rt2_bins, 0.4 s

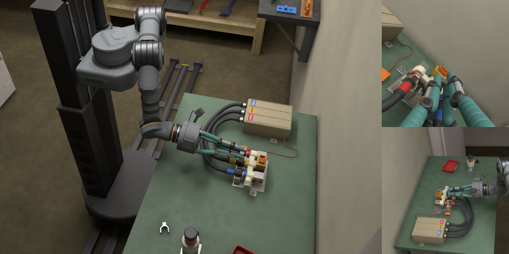R 579 -242 103, 99 0 -13, 13 -1 99, 14. Camera 599 -1027 1035, -16 66 -73, 97 24 2

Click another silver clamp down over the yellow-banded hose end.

0 128 128 124 128 125 129 242
